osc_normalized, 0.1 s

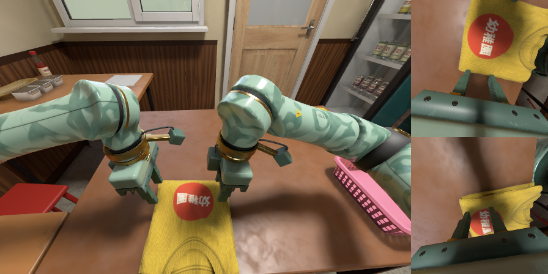R 458 -65 72, 1 12 -99, -100 7 0, 41. L 468 89 72, -1 -12 -99, -100 7 0, 41. Base. Head -6 40. Camera 265 -8 391, 76 -8 -64, -10 -99 0

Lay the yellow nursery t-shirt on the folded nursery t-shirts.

[0.042, -0.006, -0.028, 0.000, 0.000, 0.000, 0.26, 0.046, -0.006, -0.036, 0.000, 0.000, 0.000, 0.25, 0.000, 0.000, 0.000, 0.000, 0.000]
